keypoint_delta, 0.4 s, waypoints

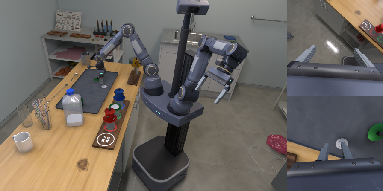R -306 914 1496, 0 100 0, -33 0 94, 34. L 328 522 788, -47 83 -30, -54 0 84, 110. Base. Camera 992, 3 57 82, 100 -6 0

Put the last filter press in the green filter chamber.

R517503533501499501501499501 L500500500500499501501500501
